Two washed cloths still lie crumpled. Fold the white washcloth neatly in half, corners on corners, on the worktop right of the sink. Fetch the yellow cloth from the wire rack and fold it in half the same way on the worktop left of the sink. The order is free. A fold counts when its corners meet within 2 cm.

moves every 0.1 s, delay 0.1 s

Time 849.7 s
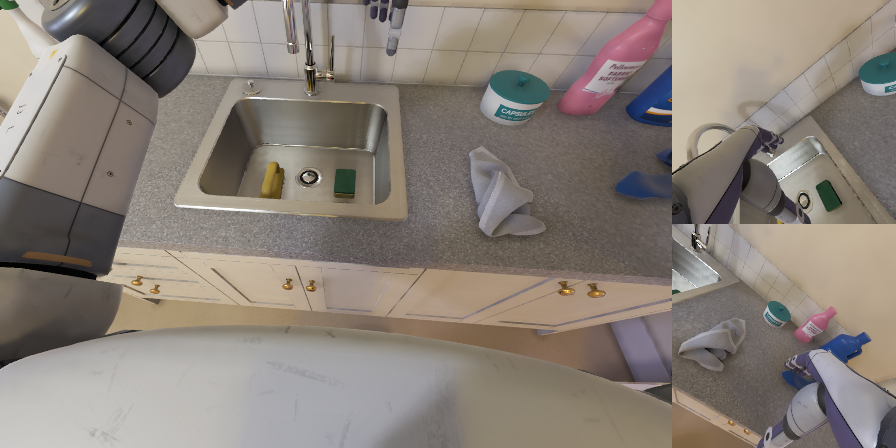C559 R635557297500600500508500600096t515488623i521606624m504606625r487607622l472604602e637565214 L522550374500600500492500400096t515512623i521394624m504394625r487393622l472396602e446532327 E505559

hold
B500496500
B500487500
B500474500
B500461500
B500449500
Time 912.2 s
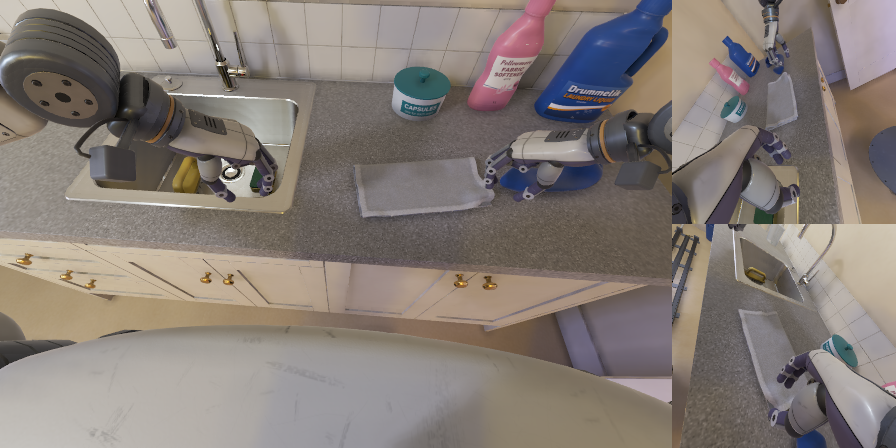C559 R577591322502600499425502566036t515521625i524572625m507572625r490540566l478540559e641551241 L464581315495600498408495460036t515479625i524428625m506427625r490460566l479461560e367543280 E505559

R471472457498488498500
R472473459498488499500
R482482473498492500500
R492493488
hold
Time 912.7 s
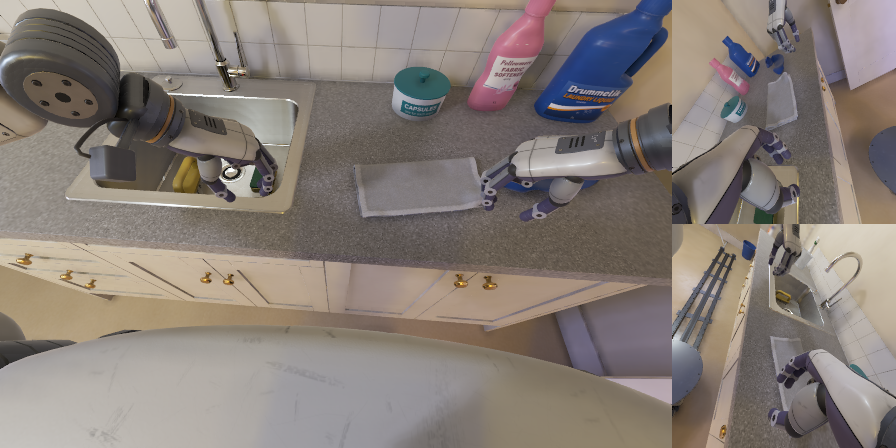C559 R567581307505600497416505554036t515521625i524572625m507572625r490540566l478540559e641549239 L464581315495600498408495460036t515479625i524428625m506427625r490460566l479461560e367543280 E505559

hold
R500500501500500500500
R504504508501496501500t500504499m500499500
R512512523501490504500t500509499i499497500m500497499r500500498l501500499
R520520536501484506500t500503500i499500500m500499500r500500499l501500500e499506515 Le500500499
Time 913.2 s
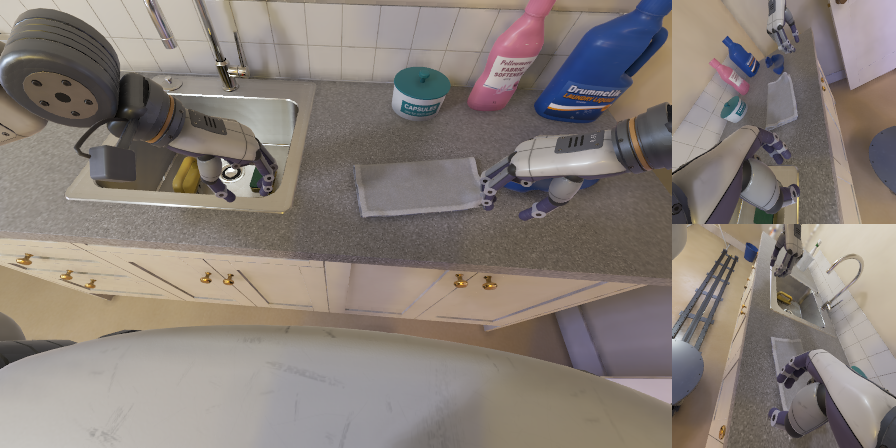C559 R568583310503600498413503549032t515525624i524572625m507571625r490540566l478540559e641550241 L464581315495600499408495460036t515479625i524428625m506427625r490460566l479461560e367543280 E505559

R523524542502482507500t500506499i500497500m500497499r500500499l501500499
R523523542503481506500t500499500i500499500m500499500r500500501l500500501
R522523541503482506500t500506499i500496500m500497500r500500499l500500499
R521523539502481506500t500496501i500499500m500500501r500500501l500499501
R520522536502482506500
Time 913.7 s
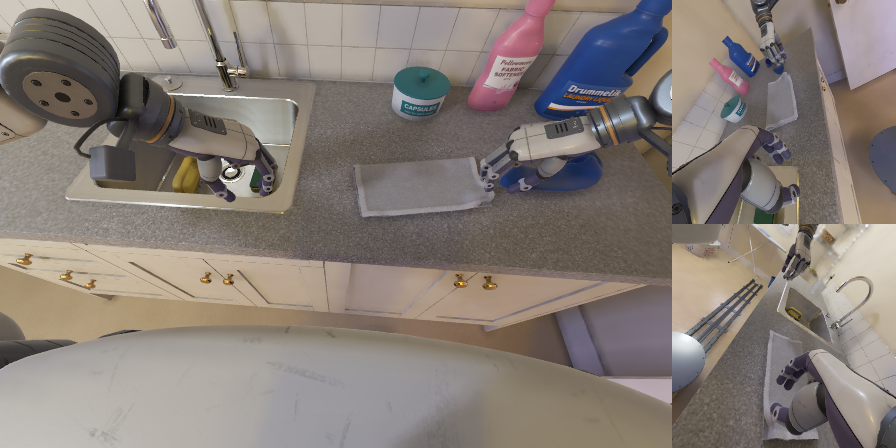C559 R579594330491600500402492520024t515529624i523568625m507568625r490540565l479539558e638556254 L464581315495600498408495460036t515479625i524428625m506427625r490460566l479461560e367543280 E505559

R516523532502485505500l500500501
R513527527502491503500e490512526
R508531519501495501500e492510518
R504530512e495508509
R501526506
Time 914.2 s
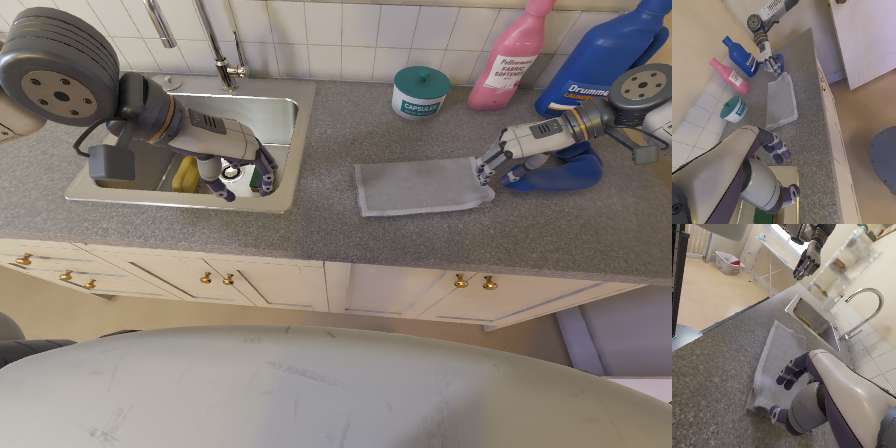C559 R584607341486599500401486504029t515525625i523569625m507569625r490540566l479539559e634562266 L464581315495600498408495460036t515479625i524428625m506427625r490460566l479461560e367543280 E505559

R500520502
R500513500
R500506500
hold
hold
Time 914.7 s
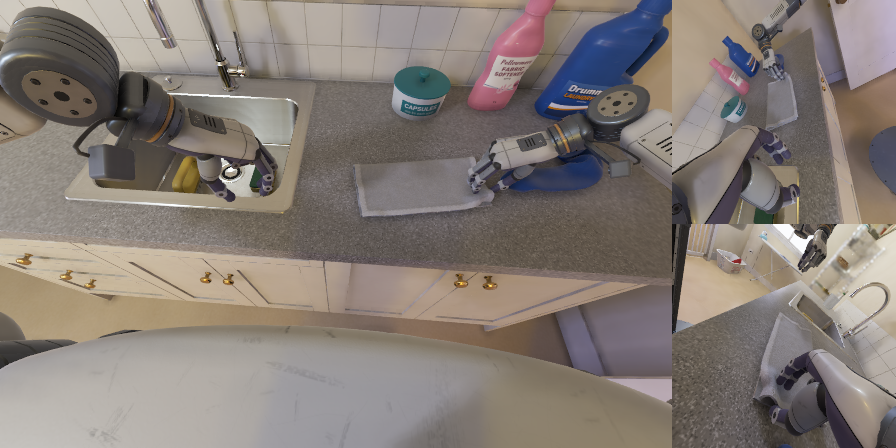C559 R584613342486599500401486505029t515524625i523569625m507569625r490540566l479539559e633564266 L464581315495600498408495460036t515479625i524428625m506427625r490460566l479461560e367543280 E505559

hold
R502496498501499507500
R503493496501498513500
R504493494501498516500
R503495494500498514500
R501501495500499509500
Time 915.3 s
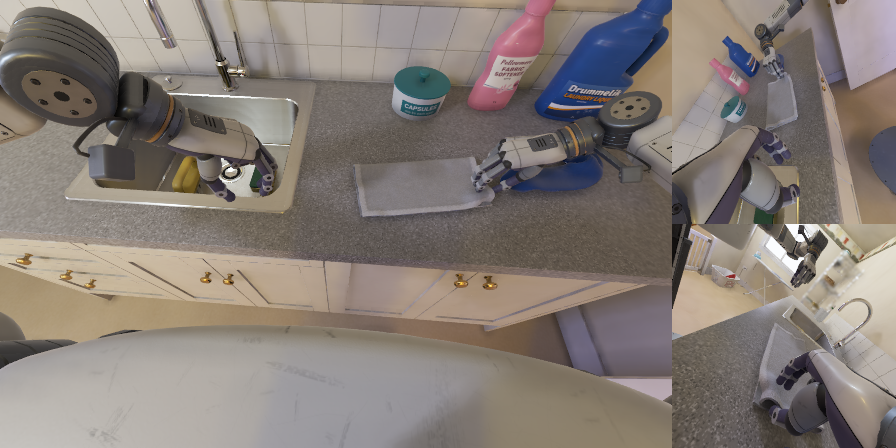C559 R584611340469595501405469502029t515524625i523569625m507569625r490540566l479539559e634566264 L464581315495600498408495460036t515479625i524428625m506427625r490460566l479461560e367543280 E505559

R499506496
R498507497
hold
hold
hold
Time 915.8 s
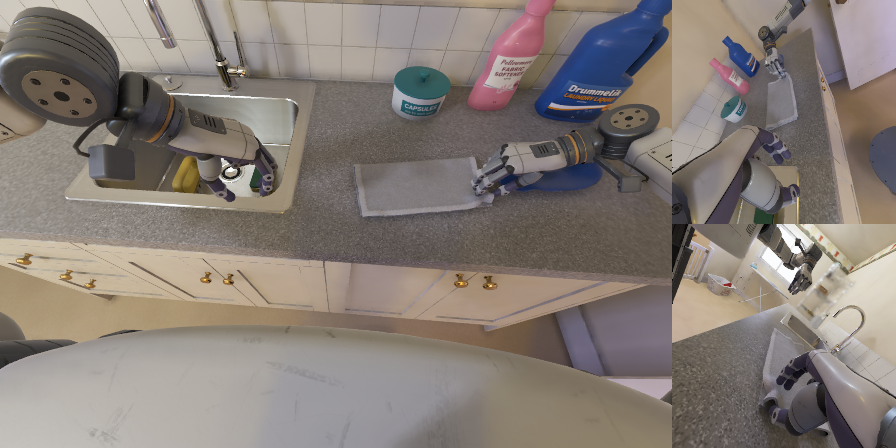C559 R584612339466594501406466502029t515524625i523569625m507569625r490540566l479539559e634567263 L464581315495600498408495460036t515479625i524428625m506427625r490460566l479461560e367543280 E505559

Rt500506500i500496500m500495500
hold
Rt500506500i500496500m500494500
Rt500505500i500496500m500494500
Rt500505500i500496500m500494500
Rt500505500i500496500m500494500
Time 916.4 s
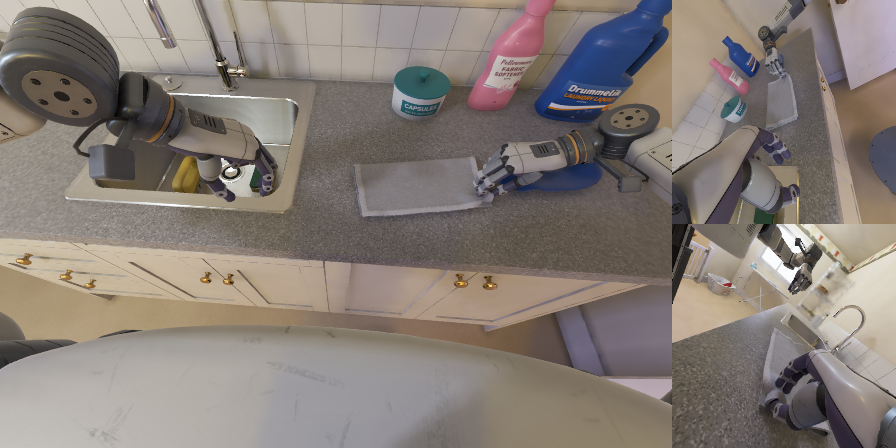C559 R584612339466594501406466502014t515533625i523563625m507560626r490540566l479539559e634567263 L464581315495600498408495460036t515479625i524428625m506427625r490460566l479461560e367543280 E505559

Rt500505500i500495500m500494500
Rt500505500i500495500m500494500
Rt500505500i500495500m500494500
Rt500506499i500495500m500494499
Rt500507499i500495500m500493499
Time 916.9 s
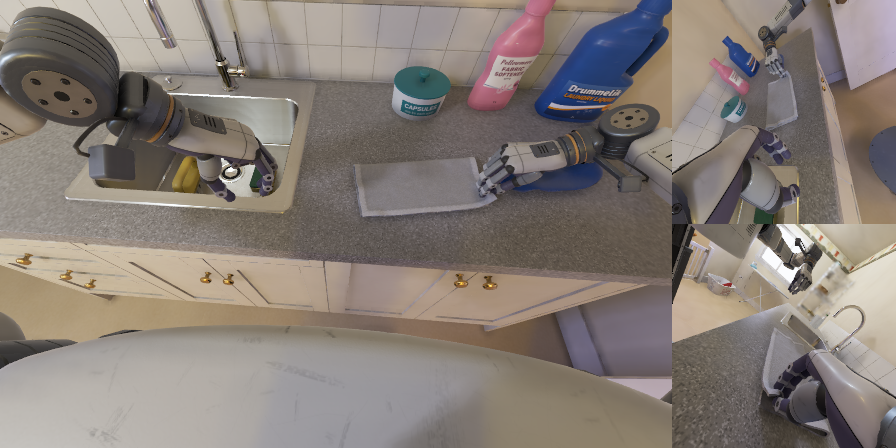C559 R584612339466594501406466502003t515537625i524557626m507553626r490540566l479539559e634567263 L464581315495600498408495460036t515479625i524428625m506427625r490460566l479461560e367543280 E505559

Rt500509499i500494500m499493499
Rt500504499i500493499m499497499
Ri500492498
Rt500510497i499496498m499493497
Rt501516495i498495498m499491496r500500498l500500498
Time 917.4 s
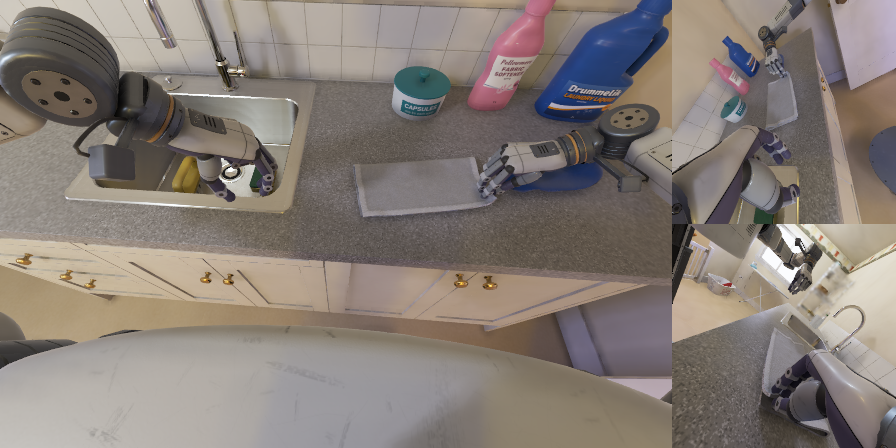C559 R584612339466594501406466502001t515536626i525551626m506552627r490540566l479539559e634567263 L464581315495600498408495460036t515479625i524428625m506427625r490460566l479461560e367543280 E505559

Rt502522493i497493497m499489495r500500497
Ri497492497l501500497
Rr500500497
Rr500500497l501501498
Rr500500497l501500498
Rr500500497l500500498
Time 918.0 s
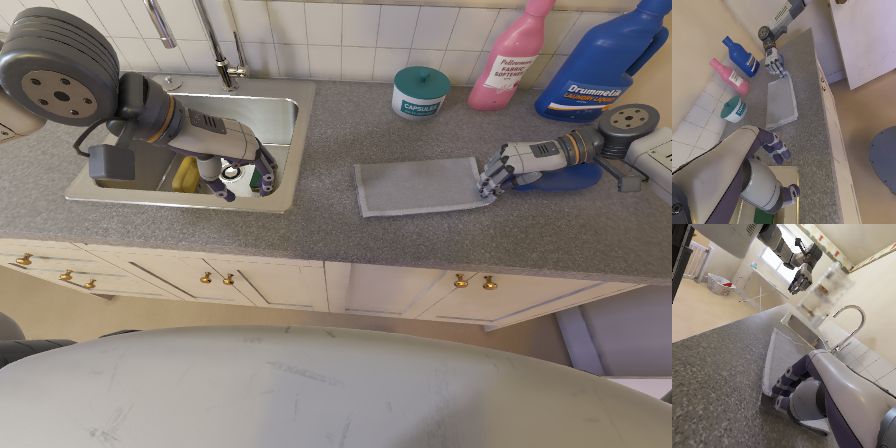C559 R584612339466594501406466502000t515537626i524552626m507551627r490540562l479540556e634567263 L464581315495600498408495460036t515479625i524428625m506427625r490460566l479461560e367543280 E505559

Rr500500497l500500498
Rl500500498
R500498500r500501498l500501498
R501494500500499501500l500501498
R501493500500498504500r499501498
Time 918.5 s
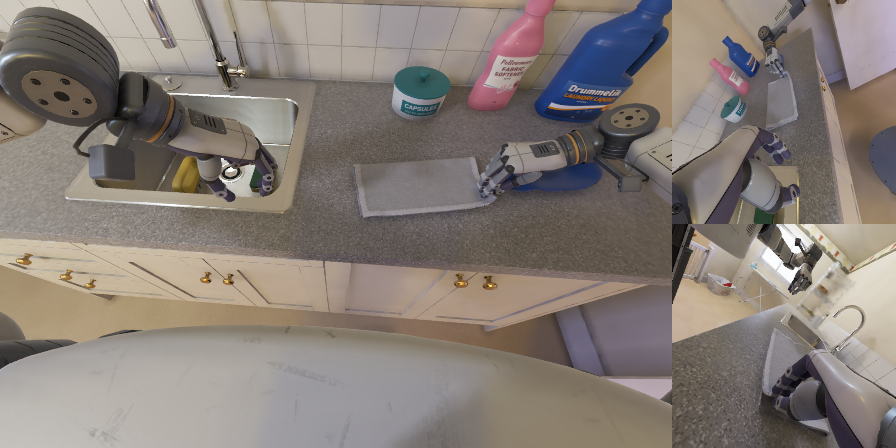C559 R584611339466594501406466501000t515537626i524552626m507551627r491540558l479541552e634566263 L464581315495600498408495460036t515479625i524428625m506427625r490460566l479461560e367543280 E505559

R502496500500497509500r499501499l500501499
R502501499499496513500
R503503499499495515500r500502499
R502503499499495512500
R501502500500497507500
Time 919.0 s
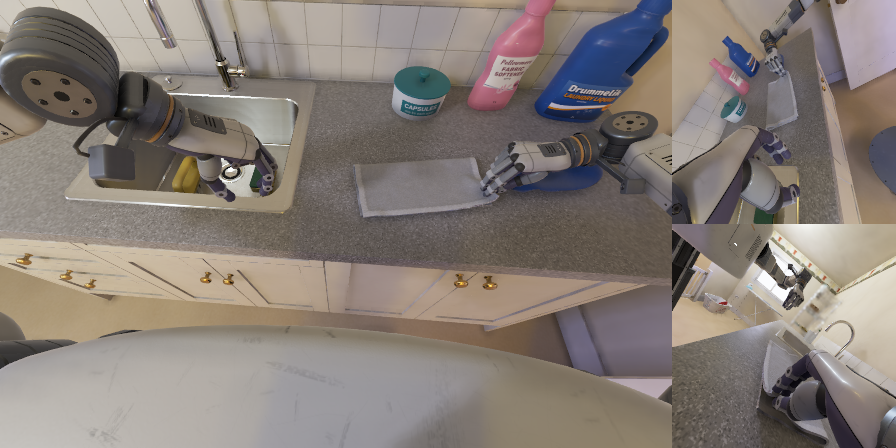C559 R584611338449586497414448496000t515537626i524552626m507552627r490542556l478542551e632571265 L464581315495600498408495460036t515479625i524428625m506427625r490460566l479461560e367543280 E505559

R500500500500499502500
R500500500
hold
hold
R498502500
R496503500
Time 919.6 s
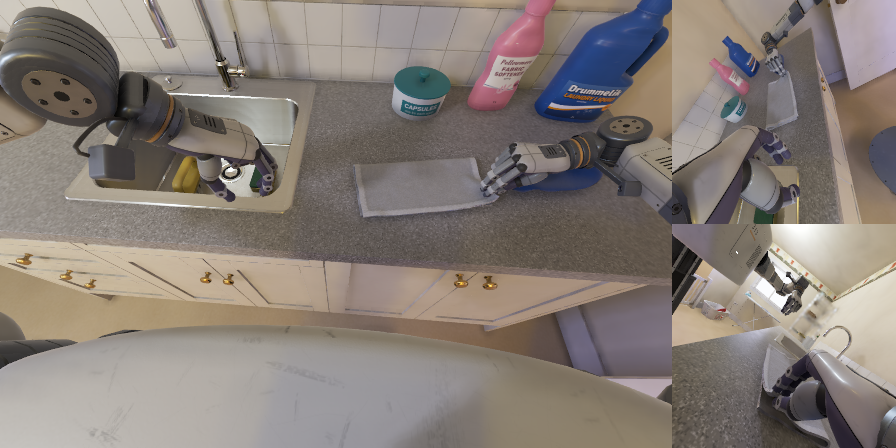C559 R584611339447585497415447495000t515537626i524552626m507552627r490543556l478542551e632571266 L464581315495600498408495460036t515479625i524428625m506427625r490460566l479461560e367543280 E505559

Rt501514495i499496498m499495496r500499502l500500501
Rt500501498i500506500m500506498r500499504l501498505
Rt500492499i500514501m500513499r500499506
Rt500489499i499513500m500513499r500499504l501498506
Ri499509499m499510499l500499504
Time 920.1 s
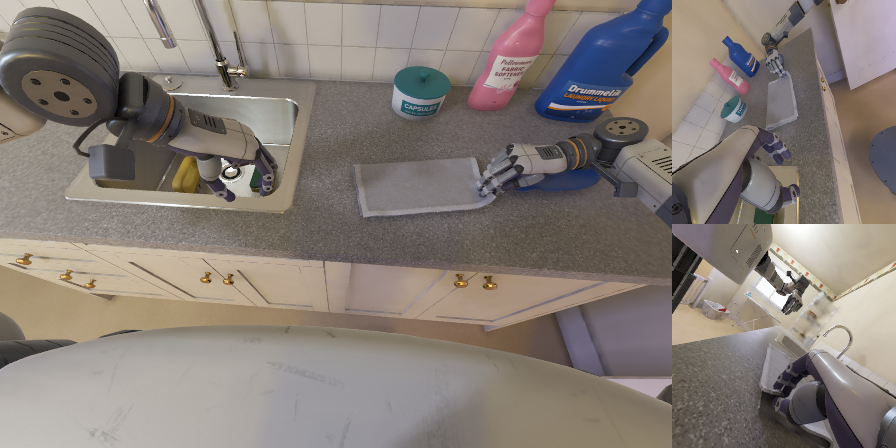C559 R583612339447585497415447495016t515532625i524564626m507563626r490541562l479539556e631572266 L464581315495600498408495460036t515479625i524428625m506427625r490460566l479461560e367543280 E505559

Rt500496500i500502499m500503500r500500502l500500503
Rr500500502
Rm500499500r500500502
Rr500500502
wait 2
R507497500r500499501
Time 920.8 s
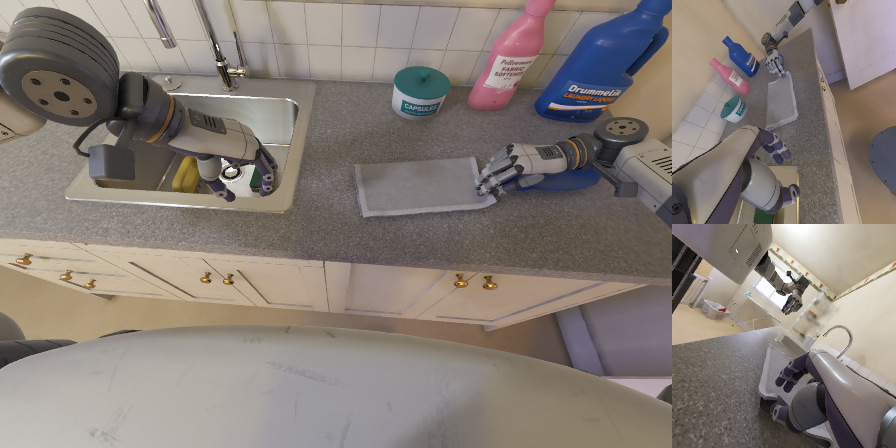C559 R583612339447585497415447495022t515528625i524566625m506565625r490541565l479539559e631572266 L464581315495600498408495460036t515479625i524428625m506427625r490460566l479461560e367543280 E505559

R514494499t500494500i500505500m500506500e502494499
R518488498t500493500i500507500m500507500e504490497
R516483496i500506500
R511474491
R506468486499501498500
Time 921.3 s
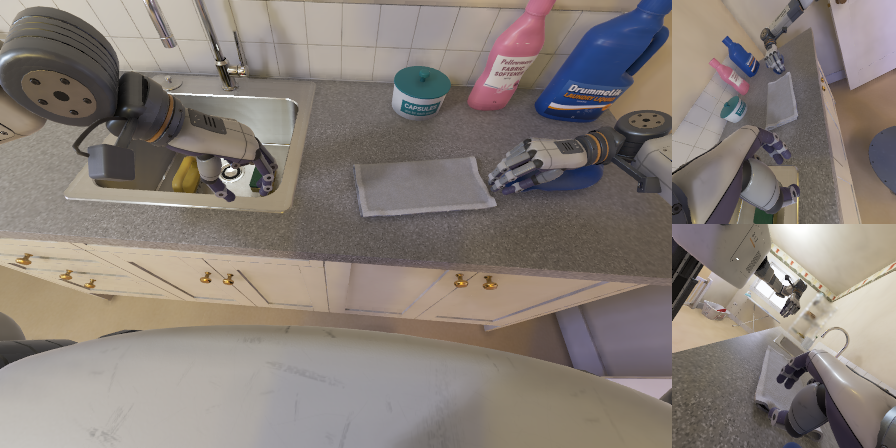C559 R590605337447585497415447495035t515522625i524572625m506572625r490540566l479539559e633568264 L464581315495600498408495460036t515479625i524428625m506427625r490460566l479461560e367543280 E505559

R500470483498505494500
R494478482497510489500
R490483478497513486500
R488483475497514485500
R487483473497514485500
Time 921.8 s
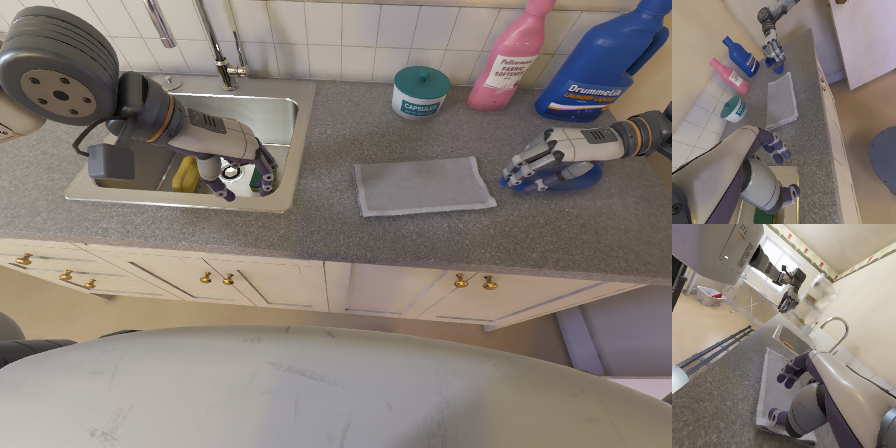C559 R588594327463593500408463511036t515521625i524573625m506572625r490540566l479539559e639557249 L464581315495600498408495460036t515479625i524428625m506427625r490460566l479461560e367543280 E505559

R486483474497513485500
R486483474497513486500
R487483475497513486500
R487483474497514486500
R487484474497514485500
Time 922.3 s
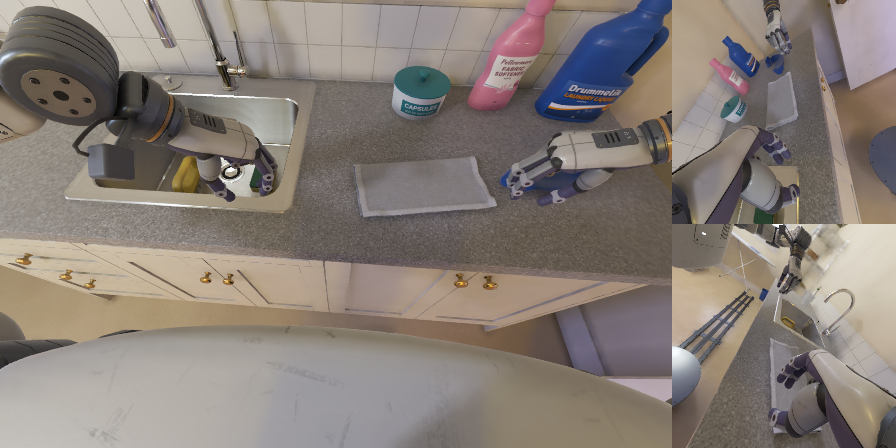C559 R583586315487599501406487533036t515521625i524573625m506572625r490540566l479539559e641549234 L464581315495600498408495460036t515479625i524428625m506427625r490460566l479461560e367543280 E505559

R486484474496514485500
R487485477496513486500
R492490485
R497496494499504497500
hold
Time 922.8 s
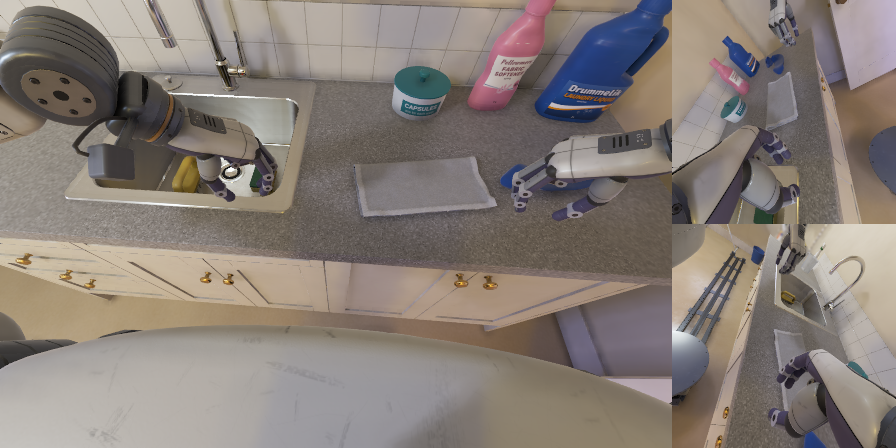C559 R579580306505600498413505549036t515521625i524573625m506572625r490540566l479539559e641546230 L464581315495600498408495460036t515479625i524428625m506427625r490460566l479461560e367543280 E505559

R500501500500500500500
hold
E507496
R500500500 E529482
E561463
E597442
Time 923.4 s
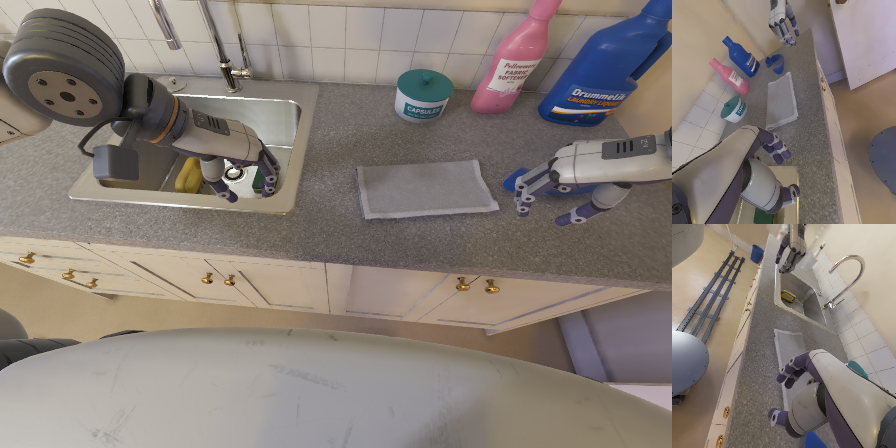C557 R582581301505600497416506553036t515521625i524573625m506572625r490540566l479539559e640547222 L468581316495600499406495465036t515479625i524428625m506427625r490460566l479461560e370544287 E508557

E625425
E642415
E644413
E632420
E607435
